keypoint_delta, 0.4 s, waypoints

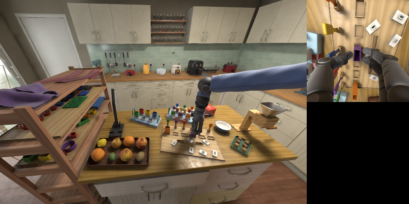R 306 559 558, 1 100 0, -17 0 -99, 28, tips 0 -26 176, 15 23 178, -15 25 178. Base. Head -5 30. Camera 640, 0 50 87, 100 0 0

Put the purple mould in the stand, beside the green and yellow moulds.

R500504500497500486502500515t500508500i500491500m500492500 B500500500 E501500
